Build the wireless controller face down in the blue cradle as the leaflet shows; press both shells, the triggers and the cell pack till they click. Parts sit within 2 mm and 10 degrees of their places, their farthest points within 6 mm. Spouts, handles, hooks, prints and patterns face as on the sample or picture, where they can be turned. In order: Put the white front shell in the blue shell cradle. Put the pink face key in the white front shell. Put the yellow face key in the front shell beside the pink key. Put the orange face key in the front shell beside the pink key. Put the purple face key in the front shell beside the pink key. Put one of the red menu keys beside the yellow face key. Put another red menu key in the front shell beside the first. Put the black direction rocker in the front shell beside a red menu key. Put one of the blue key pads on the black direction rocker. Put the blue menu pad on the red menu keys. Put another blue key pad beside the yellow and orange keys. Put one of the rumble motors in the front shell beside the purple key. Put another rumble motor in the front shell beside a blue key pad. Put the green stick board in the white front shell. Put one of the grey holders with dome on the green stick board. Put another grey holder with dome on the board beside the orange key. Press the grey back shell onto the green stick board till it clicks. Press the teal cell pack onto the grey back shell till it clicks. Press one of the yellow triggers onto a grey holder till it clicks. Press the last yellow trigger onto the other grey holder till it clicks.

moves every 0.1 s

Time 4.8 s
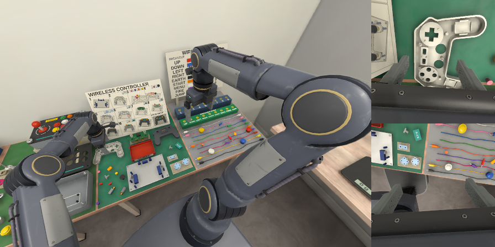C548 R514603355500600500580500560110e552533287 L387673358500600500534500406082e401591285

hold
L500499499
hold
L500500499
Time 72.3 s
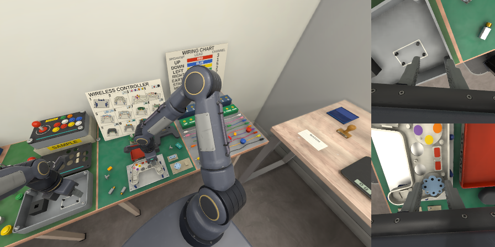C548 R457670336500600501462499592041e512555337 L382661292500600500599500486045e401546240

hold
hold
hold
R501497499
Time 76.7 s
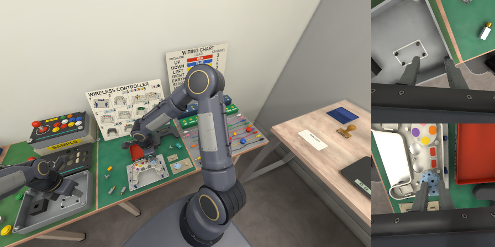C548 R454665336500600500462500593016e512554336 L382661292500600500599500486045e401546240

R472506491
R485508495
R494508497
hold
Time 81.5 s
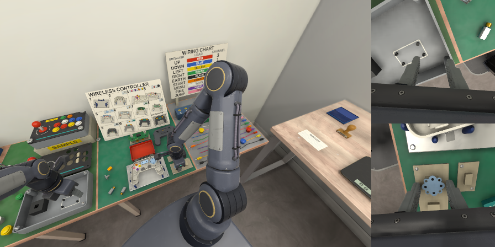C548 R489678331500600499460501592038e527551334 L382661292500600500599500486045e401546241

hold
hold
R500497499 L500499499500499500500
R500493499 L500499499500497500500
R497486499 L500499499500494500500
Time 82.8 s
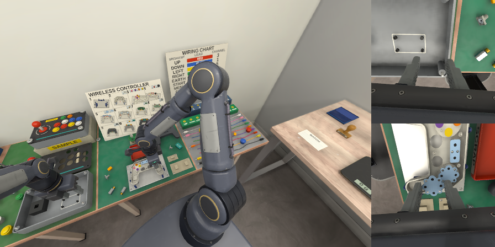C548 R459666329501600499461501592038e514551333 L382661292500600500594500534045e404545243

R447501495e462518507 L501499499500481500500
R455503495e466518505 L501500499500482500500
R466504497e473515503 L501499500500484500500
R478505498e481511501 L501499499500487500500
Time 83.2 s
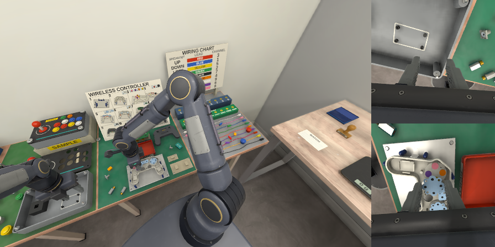C548 R440667327500600499462501592038e500558335 L382661292501600500582499557045e406545244

R489507499e488508502 L501499499500491501500
R497506499e494505502
Re498503501 L501499500500498500500
R502500500501501500500
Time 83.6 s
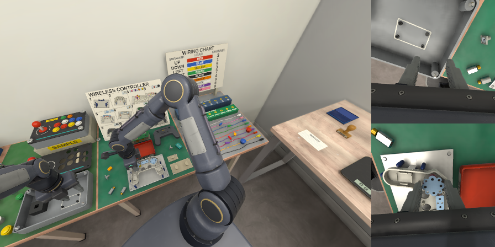C548 R436669327500600499462501592038e496560335 L382661292500600500577500564045e407545245

hold
R501499500500500500500
hold
hold
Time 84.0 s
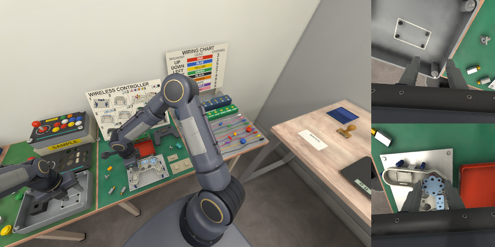C548 R437669327500600500462500592038e497560335 L382661292500600500577500564045e407544245

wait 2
R502501499
R503502499500500501500
R502503500
R501502500
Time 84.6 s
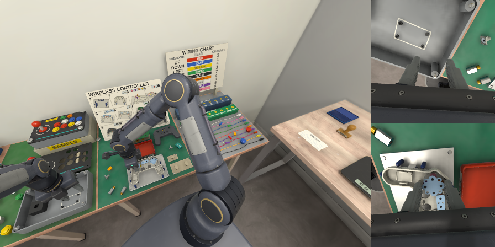C548 R437670327499600500462500592038e497560335 L382661292500600500577500564045e407544245

hold
hold
hold
R501500500500501500505
hold
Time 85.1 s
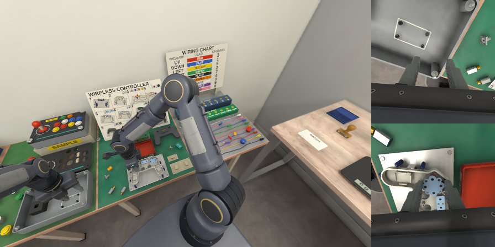C548 R437670327499600500463500593038e497560335 L382661292500600500577500564045e407544245

hold
hold
R501497499
R502492499
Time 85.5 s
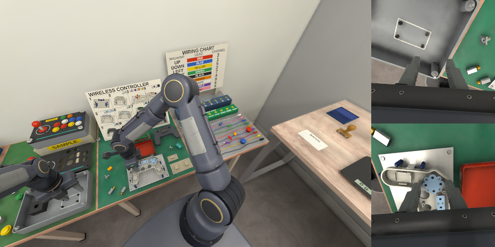C548 R437670327499600499463500593043e497560335 L382661292500600500577500564045e407544245

R507488500501499500484 L503499500
R516486502 L508498501500498500500
R528487504500500500500 L518498503500494500500
R540489506 L530498505500489500500
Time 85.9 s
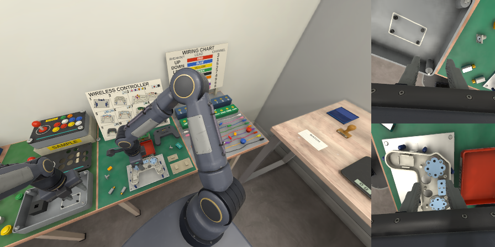C548 R445664329499600500462499593035e504556334 L387661293500600500573500568045e409544245

R549492507 L541501507500486501500
R555493508 L550505508500483501500
R556494509 L553510509500481500500
R558494509 L554516509500480499500
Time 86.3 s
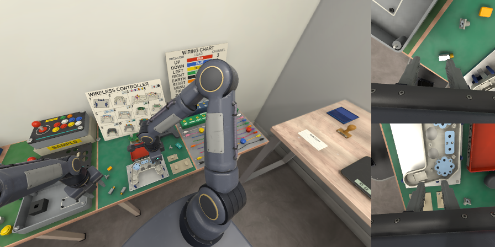C548 R467662332499600500462500593027e521548331 L406664297500600500554500584045e418542251

R557495508 L550520509500482500500
R557496508 L545522507500484500500
R557498509500500499500 L535519505501487500500
R557499509 L523514503501491499500
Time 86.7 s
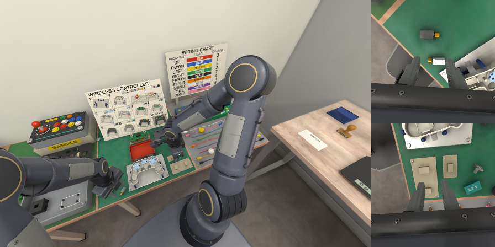C548 R490661336499600500462500593027e538543322 L423672299499600500535500594045e429544262

R557499508 L512508502
R556500507 L505503501500499500500
R556501508
R557503508 L500499499
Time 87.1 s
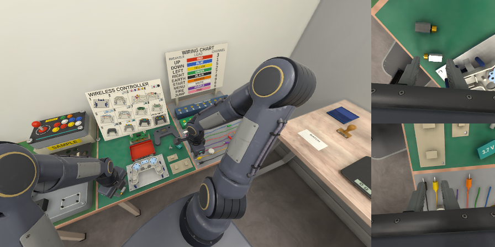C548 R513661340499600500463500593027e548539311 L425674300500600500533500594045e431545265

R553503508
R547503507
R536502505
R524502503
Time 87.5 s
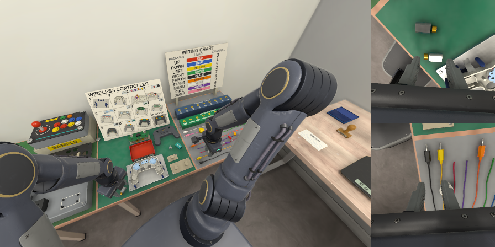C548 R531663343499600500463500593027e551538306 L425674300500600500533500594045e431545265

R514501501
hold
hold
hold
hold
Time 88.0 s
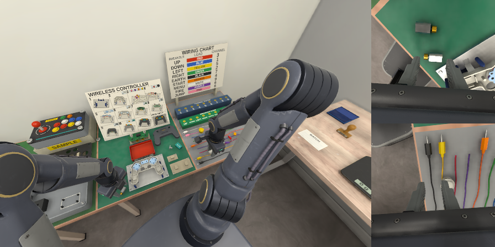C548 R533663343499600500462500593027e552538306 L425674300500600500533500594045e431545265

hold
R499499498
hold
R499499499
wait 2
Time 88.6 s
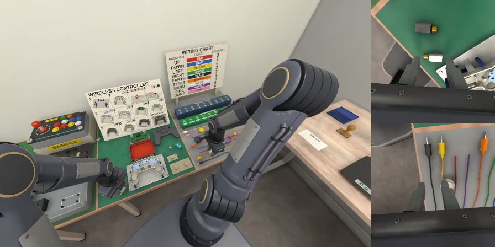C548 R533663343499600500462500593027e552538306 L425674300500600500533500594045e431545265

L499503499
L499508499501499499500
L499510499
L500508498
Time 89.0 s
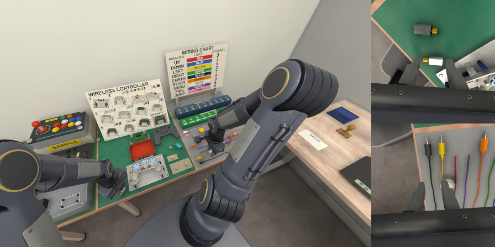C548 R533663343499600500462500593027e552538306 L424677300501600500532499595045e430547266

L500506498
L500504499
hold
hold
L500499499500500500484
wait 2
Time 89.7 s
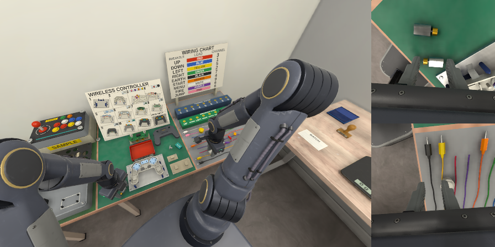C548 R533663343499600500462500593027e552538306 L424678300501600500532500595045e430548268

hold
hold
hold
hold
L500496499
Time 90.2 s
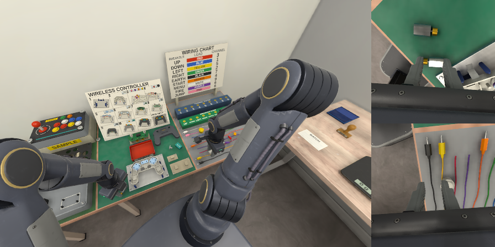C548 R533663343499600500462500593027e552538306 L424678300501600500532500595033e430548268

L501490499500499500500
L503480501500497500500
L505472504500494500500
L508471508500490500500
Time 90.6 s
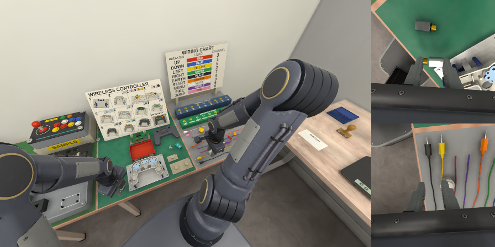C548 R533663343499600500462500593027e552538306 L426671301501600500528499596033e432544263

L511476510500487500500
L514483512500484500500
L516489514500482500500
L515496513500482500500
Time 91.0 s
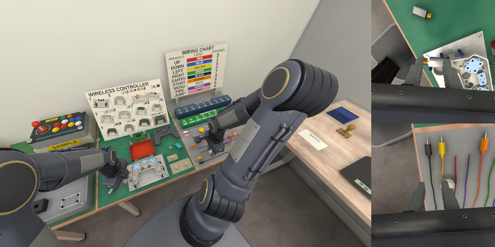C548 R533663343500600500462500593027e552538306 L431664306500600500507500600033e439542261

L515500514500482500500
L512504511500485500500
L510507509500488500500
L507508505501492500500
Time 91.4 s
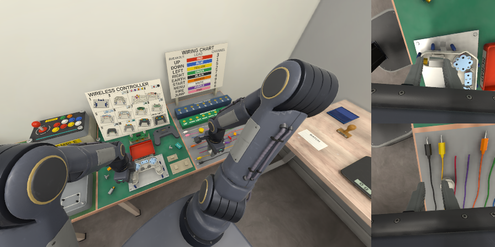C548 R533663343499600500462500593027e552538306 L436665312500600500484500599033e445544265

L504508502501496500500
L501505500
L500502499500499500500
hold
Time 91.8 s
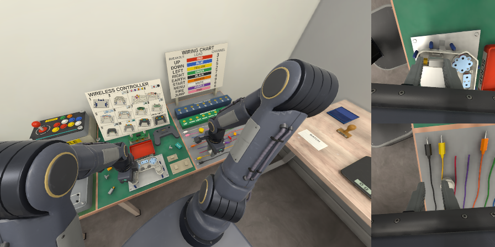C548 R533663343499600500462500593027e552538306 L437667313500600500480500598033e447545267

hold
hold
L500500499
L500501499
L500503499
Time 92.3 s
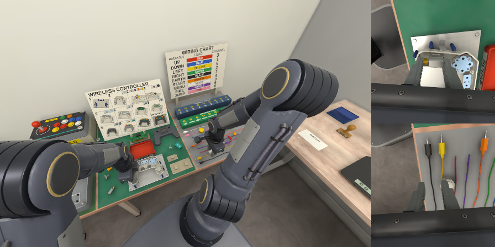C548 R533663343499600500462500593027e552538306 L437668313500600500480500598033e447546267

L500504499
L500505499
L500504499
hold
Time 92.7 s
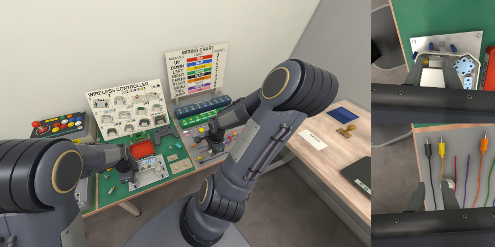C548 R533663343499600500462500593027e552538306 L437670313500600500480500598033e447547269

L500500498
hold
hold
L500500499499500500510
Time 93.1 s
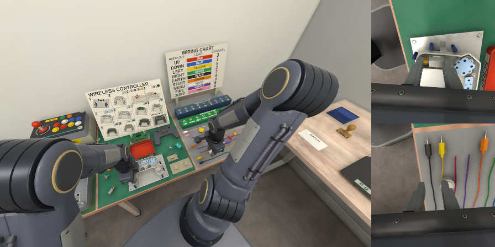C548 R533663343499600500462500593027e552538306 L437670313500600500480500598033e447547269

L500500499499500500505
hold
hold
hold
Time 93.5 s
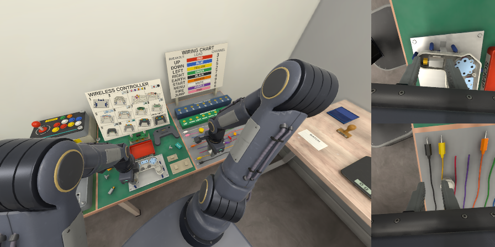C548 R533663343499600500462500593027e552538306 L437670313500600499480501598039e447547269

hold
L499498499
L499495499
L499491498
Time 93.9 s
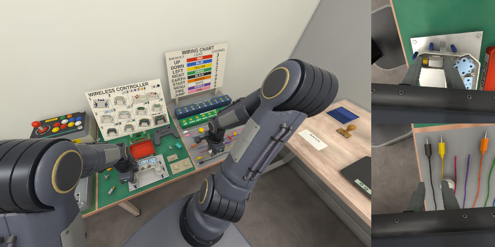C548 R533663343499600500462500593027e552538306 L437669313500600499480501598038e447547269

L496488497501502500500
L491487495500506500507
L483491491500510500500
L477498489500513500500
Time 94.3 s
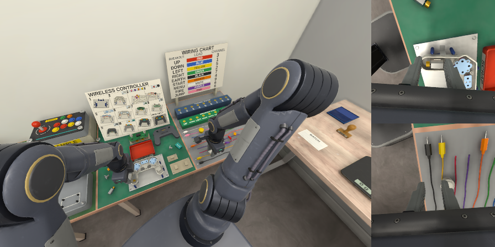C548 R533663343499600500462500593027e552538306 L432665310500600500490500599041e444544265

L473503486500516500500
L470506486500519500500
L469509484500520500500
L469512485501519500500
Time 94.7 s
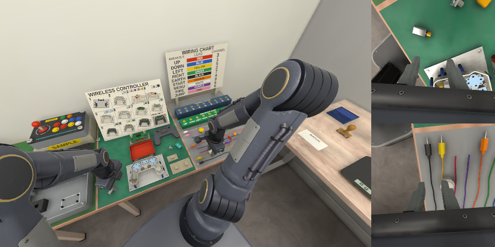C548 R533663343499600500462500593027e552538306 L420668305500600500517500599045e433544263

L473513486500517500500
L477513488500514500500
L483511491500510500500
L489507494500506500500
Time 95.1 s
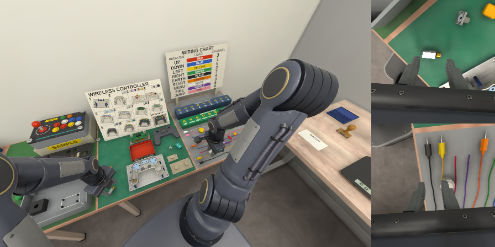C548 R533663343499600500462500593027e552538306 L412673301500600500534500594045e424546263

hold
L499500499
hold
hold
L499504500
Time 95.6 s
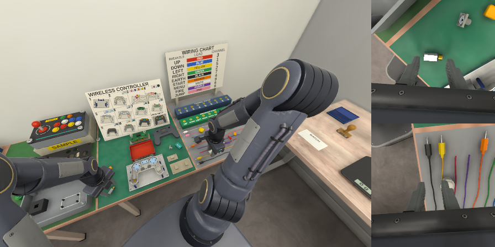C548 R533663343499600500462500593027e552538306 L411673301500600500535500594045e422547263

L498508500
L499510499
L500509499501500500500
L501507499
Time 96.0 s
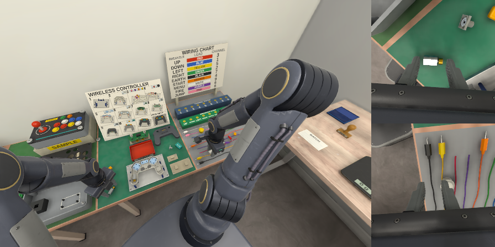C548 R533663343499600500462500593027e552538306 L411677301500600500535500594045e422549266

L500504499
hold
hold
L500499499500500501484
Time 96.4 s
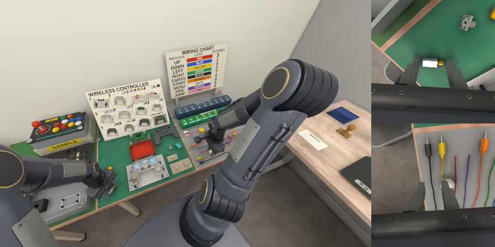C548 R533663343499600500462500593027e552538306 L411678301500600500535499594045e421550267

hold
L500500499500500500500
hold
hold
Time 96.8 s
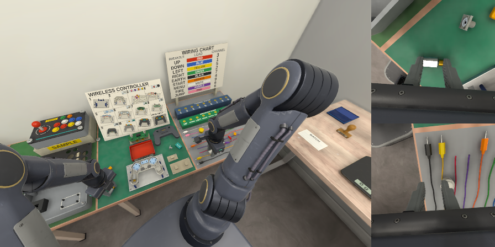C548 R533663343499600500462500593027e552538306 L411678301500600500535500594033e422550267

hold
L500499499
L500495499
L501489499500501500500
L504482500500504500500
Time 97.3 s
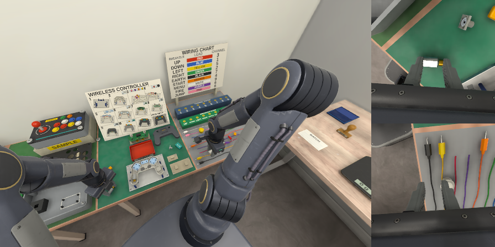C548 R533663343500600500462500593027e552538306 L411676301500600500535500594033e422549265

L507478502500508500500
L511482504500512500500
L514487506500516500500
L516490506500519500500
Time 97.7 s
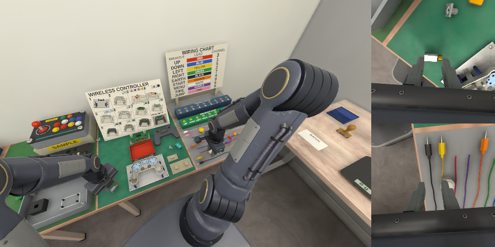C548 R533663343500600500462500593027e552538306 L415669303500600500550500587029e424545261

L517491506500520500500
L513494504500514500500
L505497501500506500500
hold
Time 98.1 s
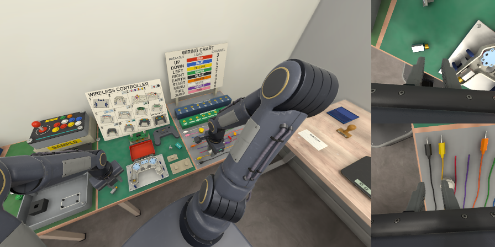C548 R533663343499600500462500593027e552538306 L420667305500600500566500575029e425544260

hold
hold
L499500498500498500516
L498501498500496500500
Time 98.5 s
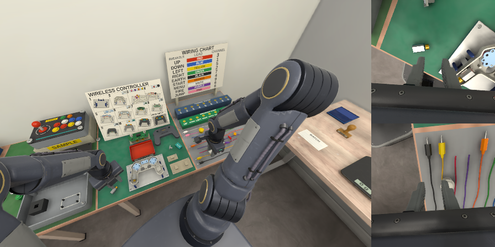C548 R533663343499600500462500593027e552538306 L420667305500600500565500576029e425544260

L496504496500493500500
L493506495500489500500
L491508494500486500500
L490509494500484500500
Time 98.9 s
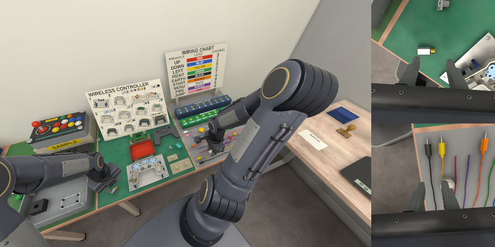C548 R533663343499600500462500593027e552538306 L417670303500600500551500586045e425545261

L491510493500484500500
L492509494500486500500
L494506496500491500500
L496503497501495500500
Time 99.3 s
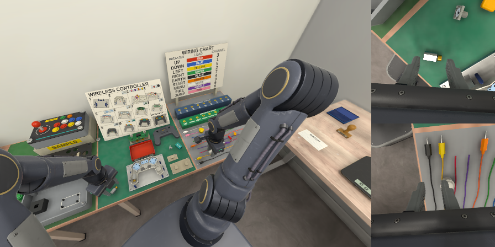C548 R533663343499600500462500593027e552538306 L414673301500600499536501593045e425546264

L498501498501497500500
hold
hold
L501504499500507500500
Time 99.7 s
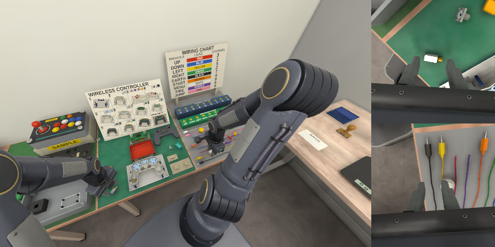C548 R533663343499600500462500593027e552538306 L414674301500600500535500594045e424547264

L501508499500513500500
L501510499500511500500
L500508499
L500506499
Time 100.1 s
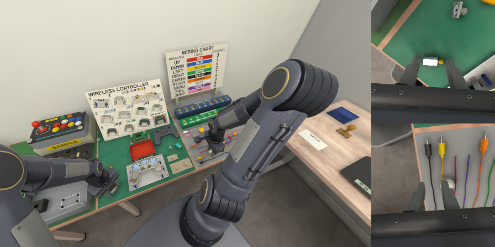C548 R533663343499600500462500593027e552538306 L414677301500600500546500589045e423549266

L500504499
hold
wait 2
L500499499500500500484
hold
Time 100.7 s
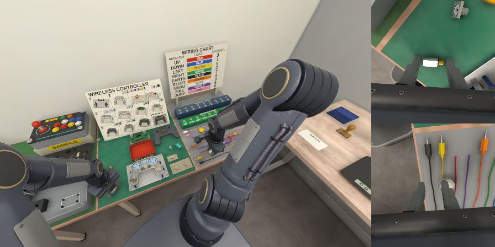C548 R533663343499600500462500593027e552538306 L414678301500600500546500589045e422550267

hold
hold
hold
hold
L500497499
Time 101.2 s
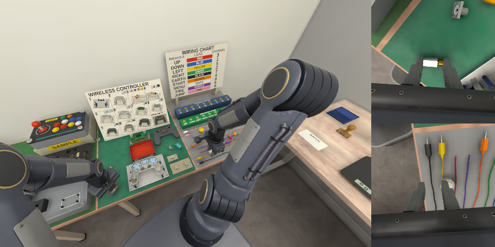C548 R533663343499600500462500593027e552538306 L414678301500600500546500589033e422550267

L500492499
L502486500500502500500
L505481501500506500500
L509480503500510500500
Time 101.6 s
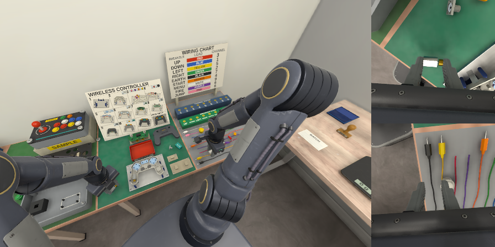C548 R533663343500600500462500593027e552538306 L415672302500600500551500586033e423547263

L513484505500514500500
L516488506500517500500
L517489507500519500500
L518489507500520500500
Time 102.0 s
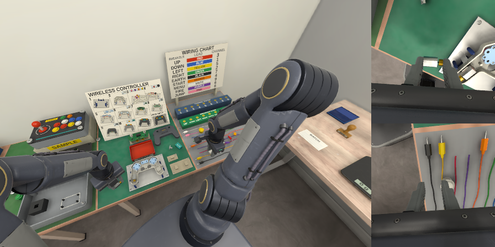C548 R533663343500600500462500593027e552538306 L422667305500600500570500571033e425544260

L517491506500520500500
L517491507500520500500
L518492507500520500500
L518493507500520500500
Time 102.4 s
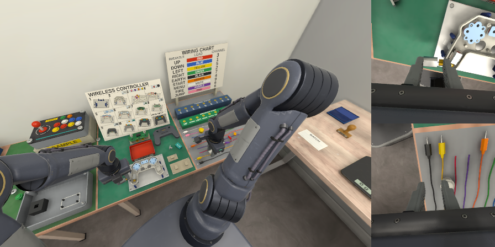C548 R533663343499600500462500593027e552538306 L429664308499600500588501548033e427543260

L518493506500520500500
L517494506500519499500
L517495506500519499500
L517496507500520500500
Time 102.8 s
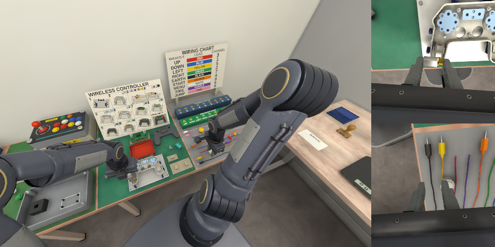C548 R533663343499600500462500593027e552538306 L436662311500600500598500521033e427544260

L518496507501521500500
L518497506501520500500
L518497507500520500500
L518498507500520500500
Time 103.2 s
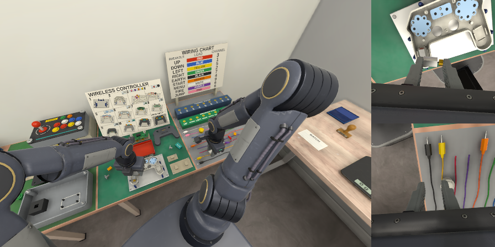C548 R533663343499600500462500593027e552538306 L444660315500600500600500492033e428545263

L517499507500519500500
L517500506500520500500
L518500507500520500500
L518502506501520500500
